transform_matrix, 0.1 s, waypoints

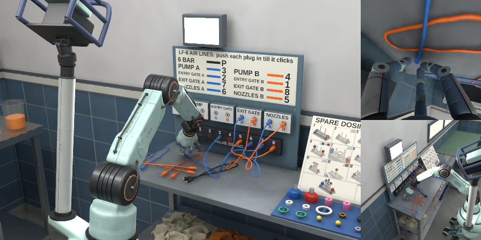R 584 316 892, 24 50 -83, -86 50 5, 16, tips 0 -32 146, 6 3 146, -8 4 147. Base. Camera -728 -995 1677, 67 67 -32, 70 -71 -3
matrix: -0.440 -0.864 0.243 0.584 -0.705 0.500 0.502 0.316 -0.556 0.049 -0.830 0.892; gripper: 0.016; thumb: 0.000 -0.032 0.146; index: 0.006 0.003 0.146; middle: -0.008 0.004 0.147
base: 0.000 0.000 0.000

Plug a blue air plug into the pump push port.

matrix: -0.441 -0.863 0.248 0.586 -0.703 0.503 0.502 0.316 -0.558 0.047 -0.829 0.882; gripper: 0.015; thumb: 0.000 -0.032 0.147; index: 0.005 0.003 0.145; middle: -0.007 0.004 0.147
